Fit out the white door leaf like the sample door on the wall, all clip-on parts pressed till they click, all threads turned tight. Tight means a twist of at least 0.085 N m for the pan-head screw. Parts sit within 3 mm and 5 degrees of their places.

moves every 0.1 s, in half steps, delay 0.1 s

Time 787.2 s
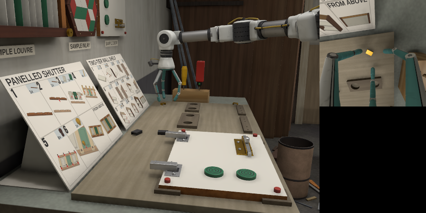C514 R506579619500600500574500567076t500456699i538522699m462522700e593497594

hold
Rt500504500i496498500m503498500
Rt500506500i487492501m514492501
Ri489493502m512493502
Rt500503500i489493502m512493502
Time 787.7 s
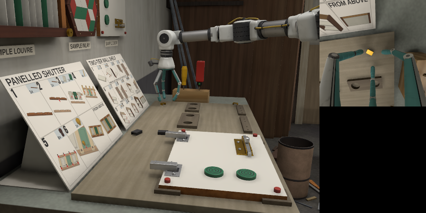C514 R506579619500600500574500567060t500460699i530517700m470517700e593497595

Ri487493501m513492500
Ri486492499m515491499
Ri485492498m515491498
Ri489494498
Rm505497499
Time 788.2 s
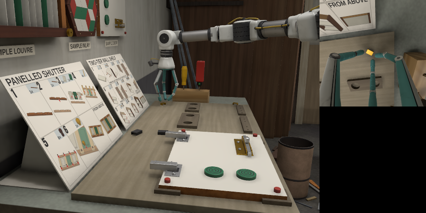C514 R506579619500600500574500567027t500462699i510506700m491505700e593497595

hold
hold
R502508502500496500500
R501520506500492500500
R501528506
R504524503
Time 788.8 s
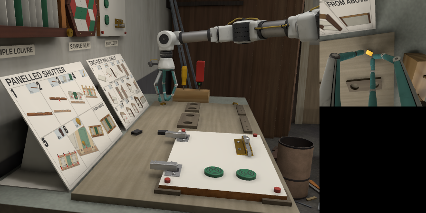C514 R506580619500600500573500568022t500462699i506504699m494503700e593498594

R504514499
R504504499
hold
hold
hold
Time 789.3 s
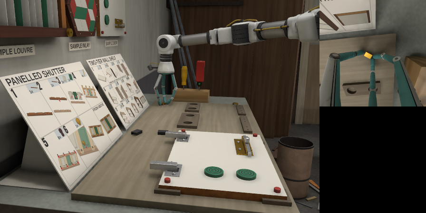C514 R506584620500600500572500570021t500463699i506504699m494503700e592499593

Rt500503500
hold
Rt500503500
Rt500503500m501500500
Rt500503500
Rt500503500
Rt500503500
Rt500503500
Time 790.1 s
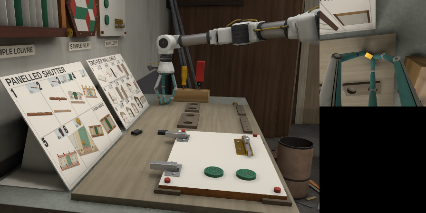C514 R506584620501600500572500570018t500467699i506504699m494503700e592499593

Rt500503500
Rt500503500m500499499
Rt500503500m501498499
Rt500504500i499498500
Rm501497499
Rt500505499i499497500m501496499
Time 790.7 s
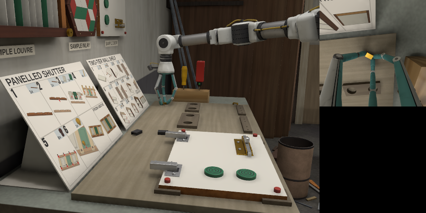C514 R506584620500600500572500570017t500470700i506504700m494504699e592499593

R505488497
R505478497
R505464497500502502500
R505450493500504502500
R512434473500508500500
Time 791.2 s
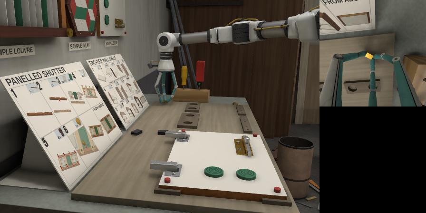C514 R506581620500600500572500569016t500471700i506504700m494504699e592498594

R519424450500512500500
R529432417500516500500
R539452392500518500500
R545474375500520500500
R546488369500520500500
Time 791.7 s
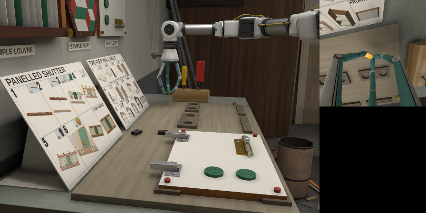C514 R511568606500600500579500561016t500471700i506504700m494504699e600493599

R546494369498520500500
R546496369498520498500
R546498369498520498500
R546498369498520498500
R546496369498518500500
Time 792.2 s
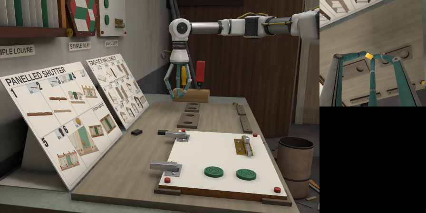C514 R519568581500600501586500550016t500471700i506504700m494504699e606492602

R548496369498518500500
R548496369498520500500
R546498369498520500500
R546498367498520500500
R546498369498520498500
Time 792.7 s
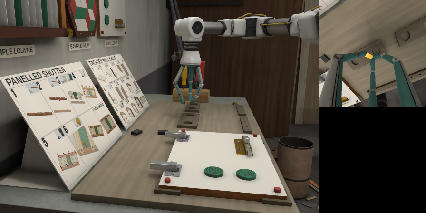C514 R529568550499600500593500536016t500471700i506504700m494504699e604493601

R546496369498520498500e453512473
R546496369500520500500
R546496369500520500500
R546498369500520500500
R546498371498520498500
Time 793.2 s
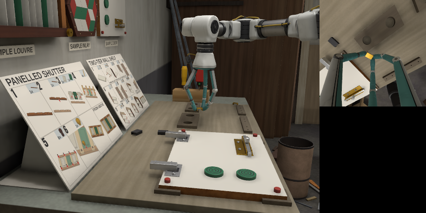C514 R539568522500600501598500522016t500471700i506504700m494504699e593496594

R544498369498518500500
R546498369498518500500e429518430
R546496369500520500500e428516424
R546496369500520500500e427516413
R546498369500520500500
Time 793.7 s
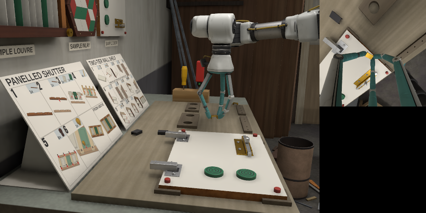C514 R548568494500600500600500508016t500471700i506504700m494504699e576501580

R548498369498520500500
R546498369498520500500
R546498371498520500500
R546500373500518500500
R542508383500518500500
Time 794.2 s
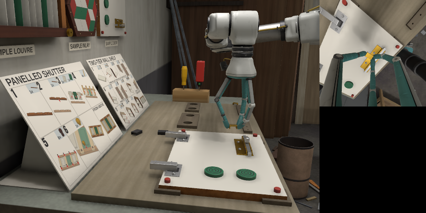C514 R557568468500600500600500494016t500471700i506504700m494504699e561505556

R538516398500516500500
R528526427500512500500
R518528456498508500500
R509520479
hold
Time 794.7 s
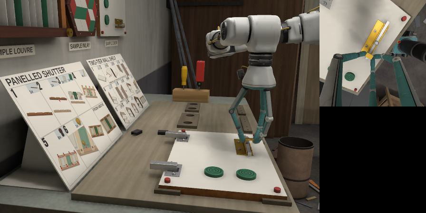C514 R564572448501600500599499483016t500471700i506504700m494504699e555510536

R502502498
R502500498500500502500
hold
hold
hold
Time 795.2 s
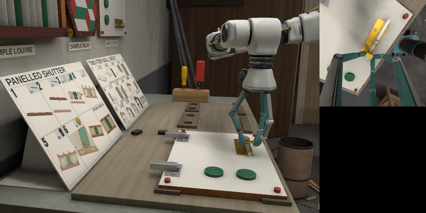C514 R564573448500600499599500483016t500471700i506504700m494504699e555511536

R502502500
R502506500
R500510500502498500500
R500512498
R500512498
R502512498e501500506
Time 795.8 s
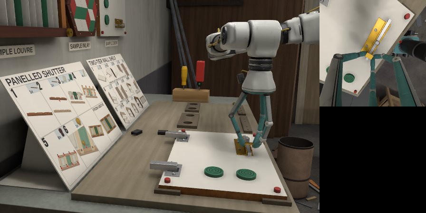C514 R563575448500600500599500484016t500471700i506504700m494504699e555511536

R502512498
R502512498
R502508498
hold
hold
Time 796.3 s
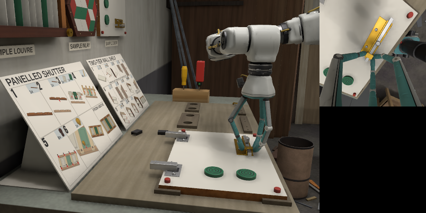C514 R563578448500600500599500484016t500471700i506504700m494504699e556512535

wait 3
R502500500
hold
hold
R502500500t500496500i500499499m501500500
hold
Rt500496500
Rt500496500
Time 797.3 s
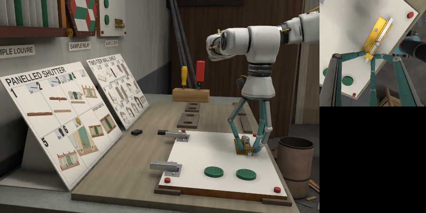C514 R563578448500600500599500484019t500467700i506504699m494504700e556512536

Rt500496500
Rt500496500i500499500
Rm500499500
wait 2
R504498499
R508492497
R508480497
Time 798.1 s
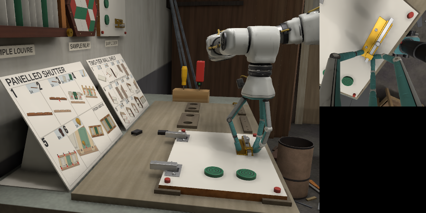C514 R563578448500600500599500484022t500462700i506504699m494504700e556512536

R504468499
R486472500
R471484502
R473494502
hold
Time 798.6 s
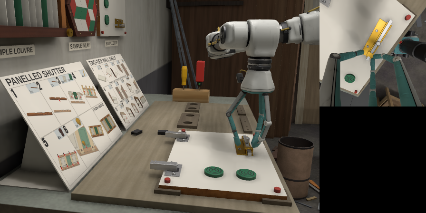C514 R561574448500600500599500484022t500462700i506503699m494504700e555510536

hold
hold
R502504498
R502510500
R504516501
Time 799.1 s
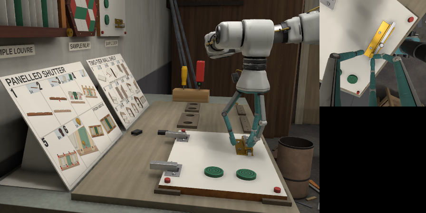C514 R559574448500600500599500484022t500462700i506503699m494504700e555510536

R504520501
R502526498
R502534500m500501501
R500538500
R498538502
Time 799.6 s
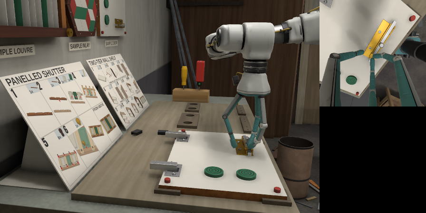C514 R560576448500600499599500484021t500462700i507502697m495502698e556511537

R498538502
R498534502
R498522502
R498508502
R500490502
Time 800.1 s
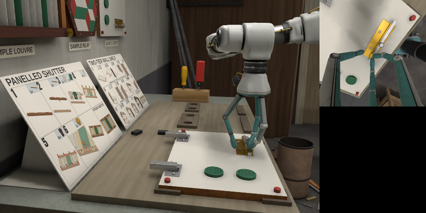C514 R560576448500600500599500484021t500462700i507502697m495502697e556511537

R500474502
R502474500m500500501
R504478499
R506490499
hold
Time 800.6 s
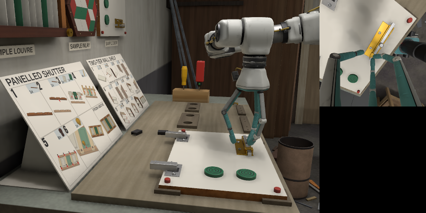C514 R559573449500600500599500484022t500462700i506503699m494503700e555509536

hold
R506484517500502500500
R511470538
R518468573500506500500
R527474601500506500500
R530486619500508500500
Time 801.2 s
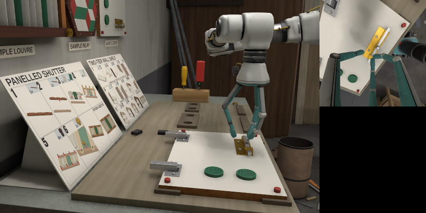C514 R560570452500600500599500483022t500462700i506503699m494503700e556508542

R531494627500508500500
R533498630500508500500
R531498629502508498500
R533498628502508498500
R531498627502508498500
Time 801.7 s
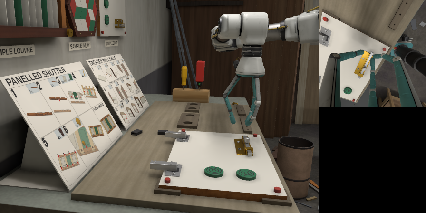C514 R567568481499600499597500477022t500462700i506503699m494503700e569505570

R533498628500508500500
R533498630502508500500
R531496627502508500500
R531496627502508500500
R531498627500508500500
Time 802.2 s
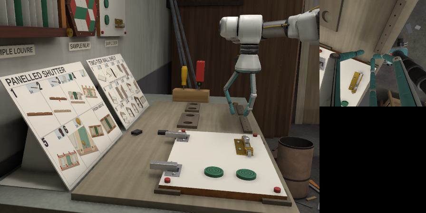C514 R573568510500600500596500471022t500462700i506503699m494503700e594497595

R533498628500508500500e672434568
R533498628500508498500e673438552
R531496627500508500500
R531498629502510500500
R531498629502510500500
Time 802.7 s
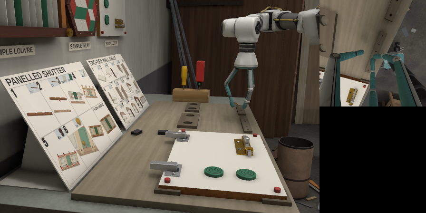C514 R579568537500600499594500465022t500462700i506503699m494503700e630483610

R531498627502508500500e648458498
R531498627500508500500e635466488
R531496629500508500500e622474482
R531496629500508500500e606476478
R531498629502508500500e590486478
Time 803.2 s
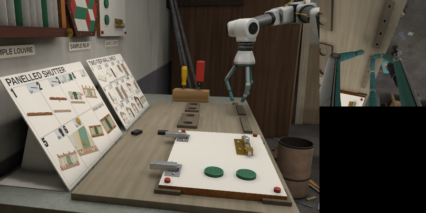C514 R586568566500600499591500459022t500462700i506503699m494503700e661474609

R531498627502508500500e577494480
R531498627502508500500e561500482
R531500627502508500500
R529506627502508500500
R528514623502508500500
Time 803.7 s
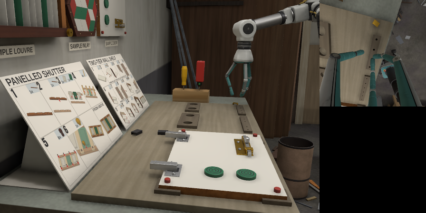C514 R592568594500600499589500454022t500462700i506503699m494503700e678472605

R524532604502508500500e510520499
R519546579500506500500
R512552548502506500500
R505546525
R501528506
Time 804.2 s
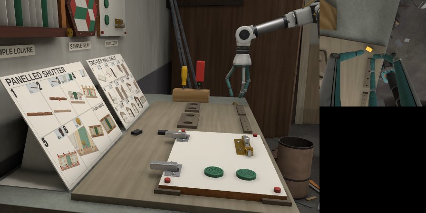C514 R597575615500600499586500449022t500462700i506503699m494503700e682475604

hold
hold
R501498496500500500500
R500498498
hold
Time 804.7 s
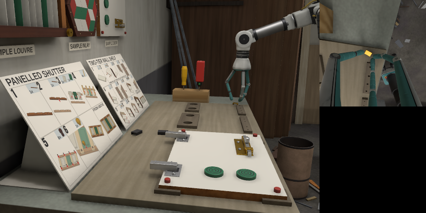C514 R597579616500600500586500448022t500462700i506503699m494503700e681475604

R500500498
R499510496500502500500
R499520496
R499524496
R498522498500502500500
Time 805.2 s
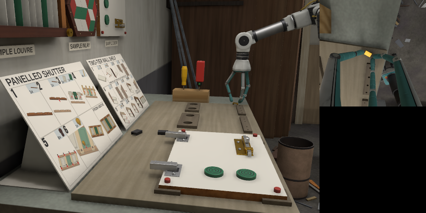C514 R597581616500600500585500448022t500462700i506503699m494503700e681476604

hold
R498506498
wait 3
Rm500501501
hold
R499496496
hold
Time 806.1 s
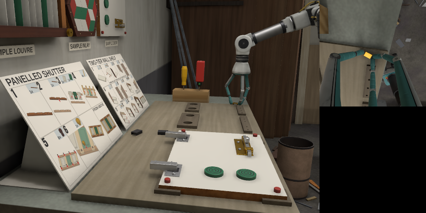C514 R597584616500600500585500447022t500462700i506503699m494504700e680477605

R499498496
hold
R498498498m499501501
Rm499501501e495512503
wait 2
Rt500504500m498500500
Rm498499500
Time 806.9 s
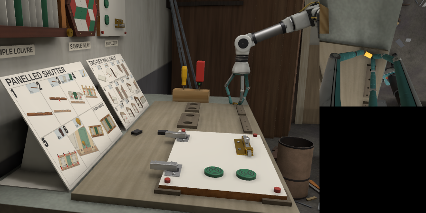C514 R597584616500600500585500447022t500462700i506503699m494505701e680477605

Rt500504500m497498500
Rt500504500m498498499
Rt500504500
Rt500504500m501500499
Rt500505499m503500499
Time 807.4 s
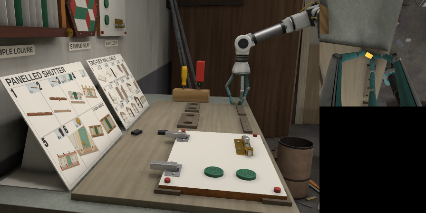C514 R597584616500600500585500447019t500468700i506503699m492503700e680477605

Rt500505499m505500499
Rt500505499i499499500m504500499
Ri498498500m504499499
Ri498497500m502498500
Rt500504500m501496500
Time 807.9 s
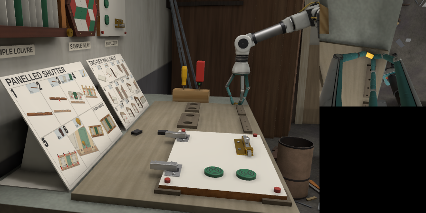C514 R597584616500600500585500447017t500471700i507505700m495505700e680477605

Ri498496499
Rm501495499
R500490498
R501480496
R501464496
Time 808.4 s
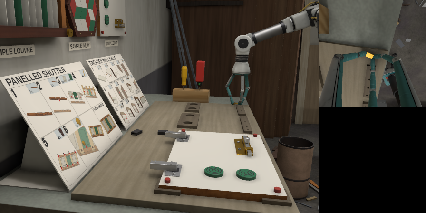C514 R597584616500600500585500447016t500471700i506504700m494504700e680477605

R499452490500498500500
R494436471500496500500e503488496
R489426446500492500500
R484436413500492500500
R479454386500490498500
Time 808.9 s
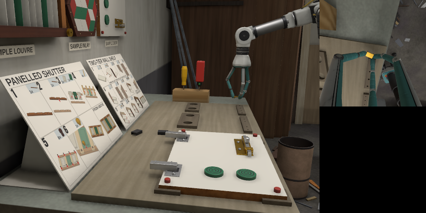C514 R596574613499600500586500449016t500471700i506503700m494503700e682474604

R473476369500490498500e464496513
R472490365500490500500
R472496363500490500500
R472498363498490500500
R473498361498490500500e416516523
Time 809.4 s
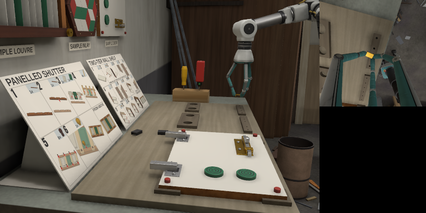C514 R591568590500600501589500454016t500471700i506503700m494503700e675471605

R472500363498490500500e408526524
R472498363500490500500
R474498363500490500500
R473498361498490500500
R475498361498490500500
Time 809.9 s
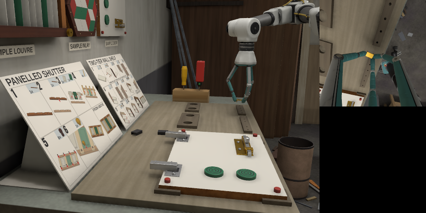C514 R585568558500600501592500462016t500471700i506503700m494503700e653476610

R474498363498490500500
R474498363498490500500
R475498361498490500500
R477498362500490500500
R477498362500490500500
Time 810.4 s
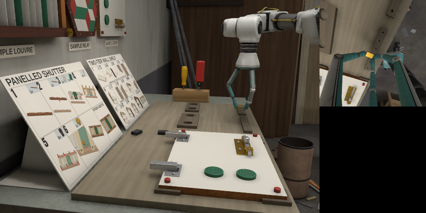C514 R579568528500600500595500469016t500471700i506503700m494503700e618487607

R477498362500490502500
R475498361500490502500e357552398
R477498362500490502500
R476498364500490500500
R478500366498490500500
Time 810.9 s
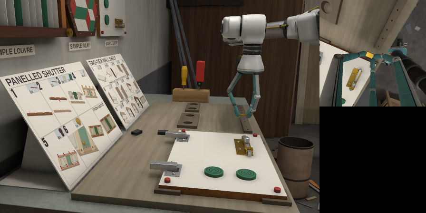C514 R573568502500600500597500475016t500471700i506503700m494503700e583501586

R480508378498490502500
R484516393500492502500
R488524424500494502500
R495528451
R499522478
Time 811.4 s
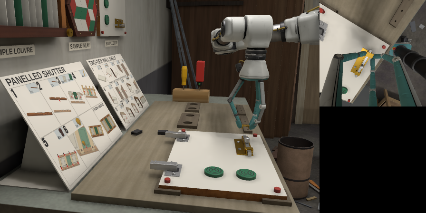C514 R568571474500600500598500482016t500471700i506503700m494503700e565508561

hold
hold
hold
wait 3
R504498501
hold
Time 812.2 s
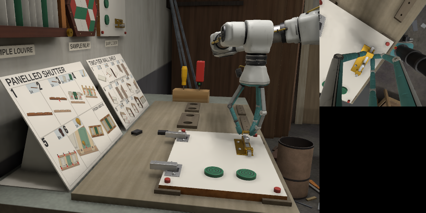C514 R567574471500600500599500483016t500471700i506503700m494503700e564510559

hold
hold
hold
R503500496500506500500
R501504494500514500500
R501508492500518500500e500500500
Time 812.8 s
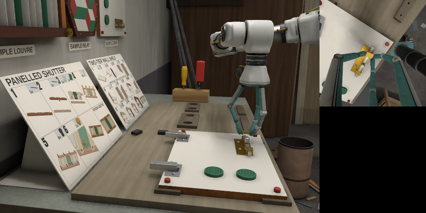C514 R568574472500600500599500483016t500471700i506503700m494503700e564510559

R501512494500514500500
R503512496
R503512496
R502512498
R502510498
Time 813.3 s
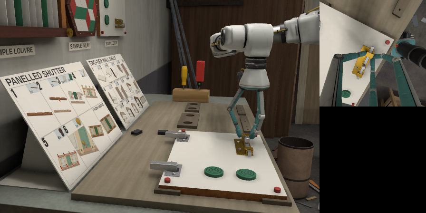C514 R567576471500600500597500474016t500471700i506503700m494503700e564511559

hold
hold
hold
Rt500497500i499500499m501500499
hold
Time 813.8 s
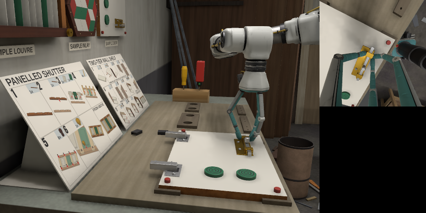C514 R567578471500600500597500474016t500470700i506503700m494503700e564511559

Rt500497500m501501499
Rt500497500
Rt500497500m501500500
hold
Rt500498499
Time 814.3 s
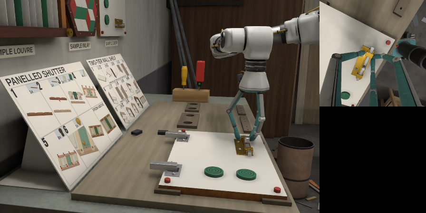C514 R567578471500600500597500474020t500465700i506503699m494504700e564511559

Rt500498499
Rt500498500m500499500
hold
Rt500499500
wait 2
R506496497
R508494497
R508482497
